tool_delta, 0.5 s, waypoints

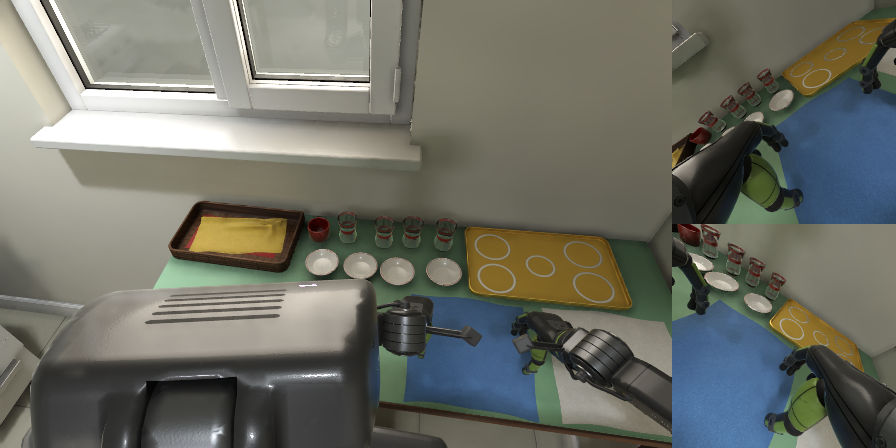R 336 777 395, -12 99 3, 13 -2 99, 65, tips 15 7 124, 24 87 126, 7 87 125, -10 41 66, -21 39 60. L 141 774 430, 13 99 -1, -22 2 -98, 64, tips 15 -7 124, 24 -86 125, 6 -86 125, -10 -40 66, -21 -39 60. Base. Camera 819, -3 71 70, 100 5 0

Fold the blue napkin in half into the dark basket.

R495499527500500500499t500500500i500500500m500500500r500500499l499500499 L498501530500500500499t500500500i500500500m500500500r500500500l500500500 B500500500
